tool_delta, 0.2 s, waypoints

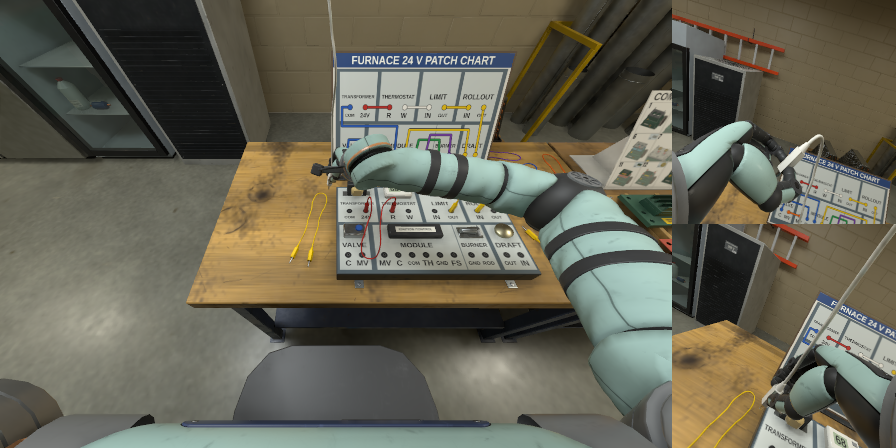R -10 376 415, -35 92 18, 6 -16 98, 6, tips 13 29 104, 20 48 105, 6 46 105. L -57 -18 386, 77 47 44, 50 0 -87, 3, tips 15 -27 91, 15 -47 92, 5 -38 52. Base. Head 0 49. Camera 571, 0 81 58, 100 0 0

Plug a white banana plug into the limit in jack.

R503499501500500500494t501512496i499493498m500494497 L499499497500500500497t501493496i501507497m500500501 B510478500 E500499
